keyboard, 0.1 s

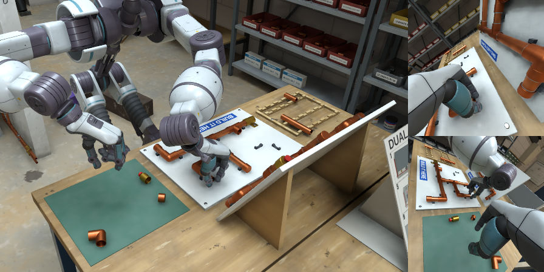R -240 677 825, 0 100 0, 100 0 -8, 21, tips 21 29 153, 22 87 155, 8 54 93. L 61 773 883, 1 100 1, -72 1 -69, 4, tips 22 -41 153, 24 -75 155, 8 -55 93. Base. Camera 1607, 2 57 82, 100 -4 0

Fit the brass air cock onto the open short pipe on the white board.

L> a1 f1 w2 x1
